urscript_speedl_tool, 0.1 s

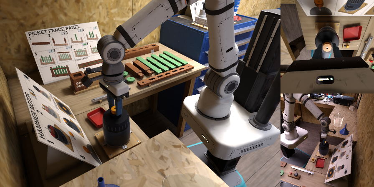R -81 446 525, 0 100 0, -64 0 77, 36. Camera 614, 1 58 81, 100 -2 0

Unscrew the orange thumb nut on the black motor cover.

speedl(in_tool([0.003, 0.000, 0.006, -0.02, 0.00, 2.24]), a=5)
rq_move(172)
